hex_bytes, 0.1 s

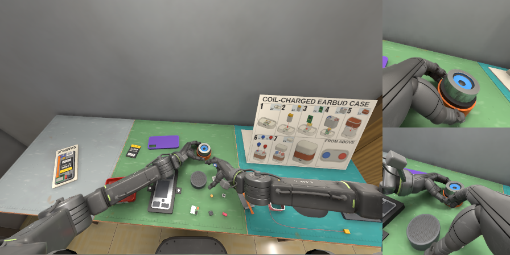R 69 567 239, -57 82 0, 0 0 100, 81, tips 12 -8 104, 20 87 105, 5 87 105, -9 33 55, -18 33 50. L 45 616 364, 86 50 9, 10 0 -99, 57, tips 13 -4 105, 19 -74 105, 6 -73 106, -9 -36 47, -18 -35 43. Base. Camera 1439, 0 77 64, 100 0 0

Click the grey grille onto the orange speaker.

8008008008008008000008008008008008008008008008008008008008008008008008008008008008007AF800800800800800800800800800800800800800800800800800800
